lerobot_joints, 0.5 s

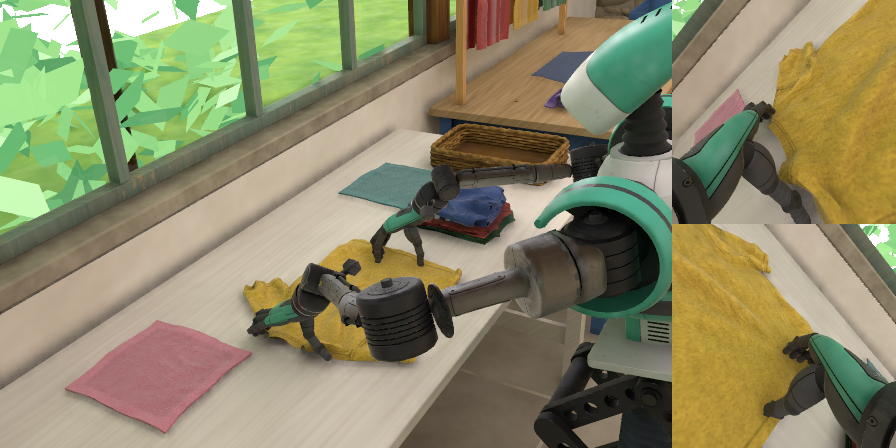R joints 54 45 -57 96 42 -60 32, 582 -168 15, 0 -1 -100, 97 25 0, 84, tips 15 -2 124, 21 96 125, 4 96 125, -13 97 122, -27 96 107. L joints 86 49 -101 89 53 -43 52, 607 210 4, 0 -1 -100, -99 13 -1, 96, tips 15 36 106, 21 -130 107, 4 -130 108, -12 -131 104, -30 -124 85. Torso joints 238. Base. Camera -167 1159 880, 51 -73 -45, -84 -54 -7
{"right_j1.pos": 54.4, "right_j2.pos": 44.6, "right_j3.pos": -57.5, "right_j4.pos": 95.9, "right_j5.pos": 41.7, "right_j6.pos": -60.0, "right_j7.pos": 32.4, "right_grip.pos": 87, "right_thumb_x.pos": 14.9, "right_thumb_y.pos": -2.4, "right_thumb_z.pos": 124.5, "right_index_x.pos": 21.1, "right_index_y.pos": 96.4, "right_index_z.pos": 124.9, "right_middle_x.pos": 3.6, "right_middle_y.pos": 96.4, "right_middle_z.pos": 125.0, "right_ring_x.pos": -13.0, "right_ring_y.pos": 96.5, "right_ring_z.pos": 121.7, "right_little_x.pos": -27.4, "right_little_y.pos": 95.7, "right_little_z.pos": 106.7, "left_j1.pos": 86.4, "left_j2.pos": 49.4, "left_j3.pos": -100.6, "left_j4.pos": 89.3, "left_j5.pos": 52.7, "left_j6.pos": -42.6, "left_j7.pos": 51.7, "left_grip.pos": 100, "left_thumb_x.pos": 15.2, "left_thumb_y.pos": 36.3, "left_thumb_z.pos": 106.1, "left_index_x.pos": 21.2, "left_index_y.pos": -129.5, "left_index_z.pos": 106.7, "left_middle_x.pos": 3.6, "left_middle_y.pos": -130.2, "left_middle_z.pos": 108.3, "left_ring_x.pos": -12.2, "left_ring_y.pos": -130.7, "left_ring_z.pos": 104.4, "left_little_x.pos": -30.3, "left_little_y.pos": -123.5, "left_little_z.pos": 85.3, "t1.pos": 237.5, "forward.pos": 0.0, "left.pos": 0.0, "turn_left.pos": 0.0}

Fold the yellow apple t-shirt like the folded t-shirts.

{"right_j1.pos": 56.8, "right_j2.pos": 45.7, "right_j3.pos": -57.9, "right_j4.pos": 97.8, "right_j5.pos": 43.5, "right_j6.pos": -62.5, "right_j7.pos": 33.2, "right_grip.pos": 87, "right_thumb_x.pos": 14.9, "right_thumb_y.pos": -2.6, "right_thumb_z.pos": 124.5, "right_index_x.pos": 21.1, "right_index_y.pos": 96.3, "right_index_z.pos": 124.9, "right_middle_x.pos": 3.5, "right_middle_y.pos": 95.0, "right_middle_z.pos": 125.4, "right_ring_x.pos": -13.0, "right_ring_y.pos": 96.1, "right_ring_z.pos": 121.7, "right_little_x.pos": -28.0, "right_little_y.pos": 96.8, "right_little_z.pos": 106.7, "left_j1.pos": 88.7, "left_j2.pos": 52.0, "left_j3.pos": -99.5, "left_j4.pos": 92.8, "left_j5.pos": 54.8, "left_j6.pos": -45.3, "left_j7.pos": 50.2, "left_grip.pos": 100, "left_thumb_x.pos": 15.0, "left_thumb_y.pos": 36.3, "left_thumb_z.pos": 106.4, "left_index_x.pos": 21.1, "left_index_y.pos": -130.2, "left_index_z.pos": 106.4, "left_middle_x.pos": 3.5, "left_middle_y.pos": -130.3, "left_middle_z.pos": 108.2, "left_ring_x.pos": -12.2, "left_ring_y.pos": -130.8, "left_ring_z.pos": 104.4, "left_little_x.pos": -30.7, "left_little_y.pos": -124.8, "left_little_z.pos": 83.6, "t1.pos": 237.6, "forward.pos": 0.0, "left.pos": -0.1, "turn_left.pos": 0.0}
